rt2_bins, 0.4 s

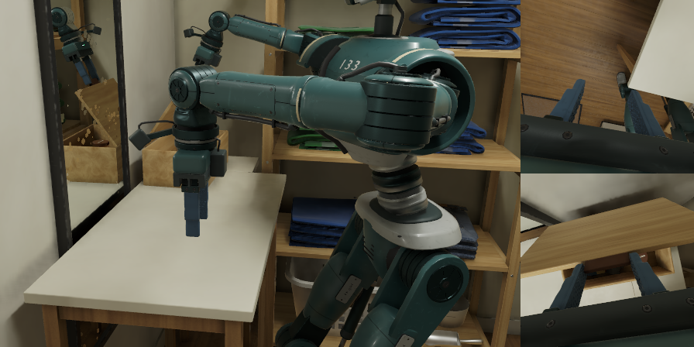R 339 -674 300, 36 -15 -92, -37 -93 0, 60. L 441 258 217, 0 -1 -100, -30 -95 1, 60. Base. Camera 527 1046 542, -22 -93 -30, -97 22 2

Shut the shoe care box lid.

0 118 132 120 130 132 129 121 128 128 128 128 128 128 117 128 128 128
